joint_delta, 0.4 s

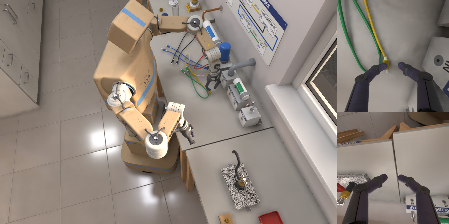R joints 98 47 -102 131 -79 -23 68, 387 -276 128, 38 1 -92, -24 97 -9, 23, tips 0 -20 146, 0 20 147. L joints 94 9 -123 70 -56 13 7, 470 161 35, 4 -6 -100, 84 54 1, 24, tips 0 20 146, 0 -20 146. Torso joints 503. Base. Camera 415 -836 1328, -14 51 -85, 98 17 -6

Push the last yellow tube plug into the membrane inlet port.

R500500500500500500499501i500500500 L489499502509505483509501t500500500i500500500 B500500500
